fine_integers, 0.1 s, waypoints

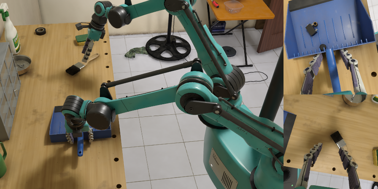R 435 -745 1001, 39 -10 -91, -25 -97 0, 60. L 577 -315 908, -7 -29 -96, -97 25 0, 61. Camera 705 594 1933, -29 -69 -66, -93 38 2
43465,-74484,100067,30011,-3772,6330,5999,57685,-31543,90769,17677,-22896,2681,6054

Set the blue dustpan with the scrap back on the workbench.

43417,-74420,99996,30010,-3779,6327,6001,57843,-30846,92637,17677,-22898,2689,6024
